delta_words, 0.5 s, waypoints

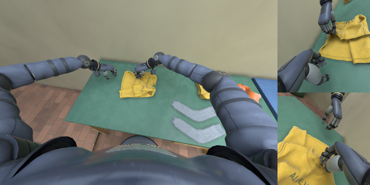R 3 551 485, -9 100 2, -97 -9 21, 0, tips 16 46 122, 22 58 126, 4 56 125, -13 52 121, -28 54 109. L -205 531 468, 3 100 2, -77 4 -64, 30, tips 15 -24 125, 21 -69 125, 4 -69 125, -12 -70 121, -28 -71 110. Base. Head 3 58. Camera 1414, 0 85 53, 100 0 0

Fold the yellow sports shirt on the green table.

R right 23 up 43 near 8t501512495i498487495m501496498r500500500l500500500 L right 0 close 1t500499500i500500500m500501500r500501500l500501500 B500500500 E499500
